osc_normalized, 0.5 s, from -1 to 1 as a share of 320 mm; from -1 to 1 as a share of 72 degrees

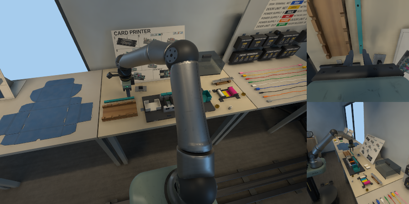R 600 177 70, 0 3 -100, 100 -1 0, 28. Base. Head -11 50. Camera 7 135 672, 62 -13 -77, -20 -98 0

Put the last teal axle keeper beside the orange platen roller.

[0.038, 0.263, -0.074, -0.025, 0.004, 0.006, 0.50, 0.000, 0.000, 0.000, 0.000, 0.000]
